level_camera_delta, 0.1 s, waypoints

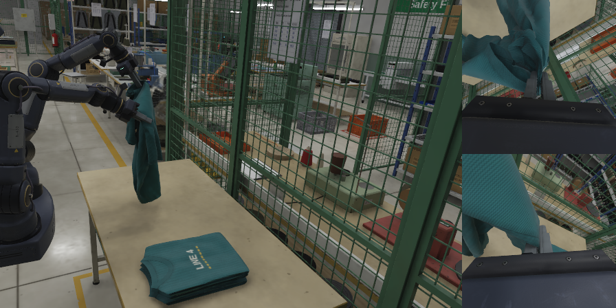R -311 413 1408, 79 50 37, 61 -51 -61, 3. L -385 290 1566, 46 84 28, 0 -31 95, 7. Base. Camera 904, 3 35 94, 100 -8 0

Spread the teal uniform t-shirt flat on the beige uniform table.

R510470480477477490499 L499499501500500500497
